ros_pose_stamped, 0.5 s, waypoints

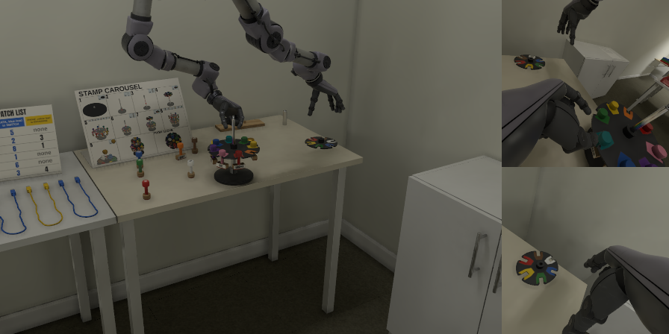R 603 18 990, 0 0 -100, 100 0 0, 96, tips 15 -12 123, 26 105 124, 5 106 125, -16 106 122, -40 102 103. L 262 118 954, -34 -73 -58, -94 31 16, 19, tips 15 -23 125, 23 -70 126, 5 -44 74, -11 -40 66, -27 -37 59. Base. Camera -595 -1518 1608, 45 79 -41, 87 -49 1
right_pose: {position: {x: 0.6031, y: 0.0180, z: 0.9904}, orientation: {x: -0.707, y: -0.707, z: 0.000, w: 0.001}}
right_gripper: {position: 0.0960}
right_thumb: {thumb_x: 0.0150, thumb_y: -0.0121, thumb_z: 0.1231}
right_index: {index_x: 0.0259, index_y: 0.1054, index_z: 0.1244}
right_middle: {middle_x: 0.0050, middle_y: 0.1063, middle_z: 0.1253}
right_ring: {ring_x: -0.0161, ring_y: 0.1062, ring_z: 0.1217}
right_little: {little_x: -0.0397, little_y: 0.1020, little_z: 0.1032}
left_pose: {position: {x: 0.2620, y: 0.1175, z: 0.9540}, orientation: {x: 0.549, y: -0.700, z: 0.205, w: 0.407}}
left_gripper: {position: 0.0192}
left_thumb: {thumb_x: 0.0150, thumb_y: -0.0228, thumb_z: 0.1249}
left_index: {index_x: 0.0225, index_y: -0.0702, index_z: 0.1260}
left_middle: {middle_x: 0.0050, middle_y: -0.0439, middle_z: 0.0739}
left_ring: {ring_x: -0.0113, ring_y: -0.0402, ring_z: 0.0657}
left_little: {little_x: -0.0270, little_y: -0.0373, little_z: 0.0590}
base: {forward: 0.0000, left: 0.0000, turn_left: 0.000}

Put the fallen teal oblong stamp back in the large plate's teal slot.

right_pose: {position: {x: 0.6040, y: 0.0166, z: 0.9909}, orientation: {x: -0.707, y: -0.707, z: 0.000, w: 0.000}}
left_pose: {position: {x: 0.2922, y: 0.0832, z: 0.9512}, orientation: {x: 0.529, y: -0.715, z: 0.194, w: 0.414}}
left_thumb: {thumb_x: 0.0151, thumb_y: -0.0222, thumb_z: 0.1249}
left_index: {index_x: 0.0221, index_y: -0.0707, index_z: 0.1260}
left_middle: {middle_x: 0.0050, middle_y: -0.0439, middle_z: 0.0740}
left_ring: {ring_x: -0.0115, ring_y: -0.0402, ring_z: 0.0658}
left_little: {little_x: -0.0273, little_y: -0.0373, little_z: 0.0587}
base: {forward: 0.0002, left: -0.0001, turn_left: 0.000}
